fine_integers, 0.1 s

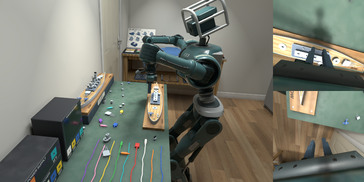R 378 -380 148, -1 0 -100, 91 41 -1, 25. L 329 19 94, 0 -1 -100, 4 -100 1, 25. Base. Camera 298 1252 655, 9 -90 -42, -99 -11 3
37838,-37994,14812,-17014,-26316,144,2465,32855,1881,9434,31335,691,45,2459,0,0,0

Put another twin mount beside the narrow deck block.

37842,-38006,14803,-17014,-26314,149,2465,38359,3890,8134,31313,1374,48,2459,-1,15,1
